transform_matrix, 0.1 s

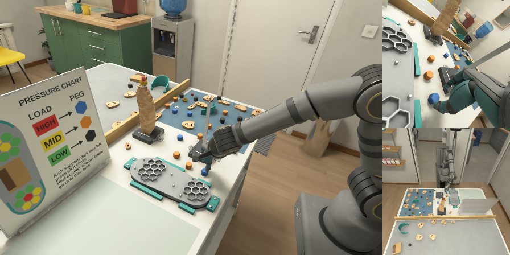R 485 -85 47, 0 0 -100, 46 -89 0, 21, tips 13 16 105, 13 63 106, 5 37 62. Base. Camera 403 482 596, 20 -79 -58, -95 -29 7
matrix: 0.890 0.455 -0.002 0.485 0.455 -0.890 -0.004 -0.085 -0.003 0.003 -1.000 0.047; gripper: 0.021; thumb: 0.013 0.016 0.105; index: 0.013 0.063 0.106; middle: 0.005 0.037 0.062
base: 0.000 0.000 0.000

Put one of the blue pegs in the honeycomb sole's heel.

matrix: 0.945 0.327 -0.002 0.485 0.327 -0.945 -0.004 -0.084 -0.003 0.003 -1.000 0.043; index: 0.012 0.062 0.106; middle: 0.005 0.036 0.062
